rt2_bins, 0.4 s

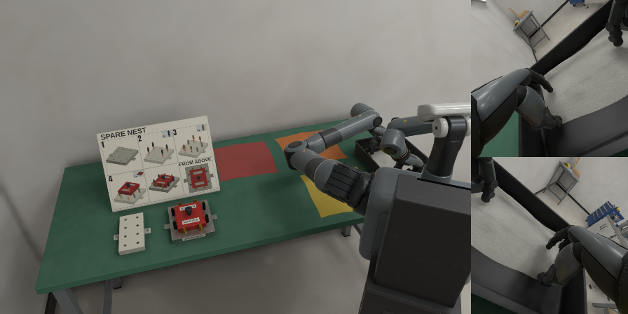R 485 35 847, 1 -1 -100, 60 -80 2, 37, tips 17 9 124, 27 83 125, 6 43 75, -13 40 67. L 643 149 847, 1 -1 -100, -61 79 -1, 37, tips 17 -9 123, 27 -82 125, 6 -43 75, -13 -40 67. Base. Camera -804 128 1778, 73 37 -58, 41 -91 -6

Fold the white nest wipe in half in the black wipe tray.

0 127 128 127 128 128 128 157 128 128 128 128 128 128 128 128 128 128 128 128 128 128 127 128 128 128 157 128 128 128 128 128 128 128 128 128 128 128 128 128 128 128
